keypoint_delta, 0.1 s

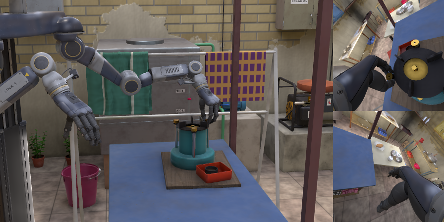R -254 403 1226, 0 100 0, 88 0 -48, 96, tips 15 -12 123, 21 106 124, 4 106 125, -13 107 122, -28 104 102. L 181 534 1860, 0 100 0, -62 0 78, 17, tips 17 -29 124, 24 -60 126, 6 -62 125, -10 -41 58, -21 -41 52. Base. Camera 735, 0 26 97, 100 1 0

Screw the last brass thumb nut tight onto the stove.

R500500500 L500500502499501503502500495t499502500i500499500m500499500r500501501l501501501 B500500500
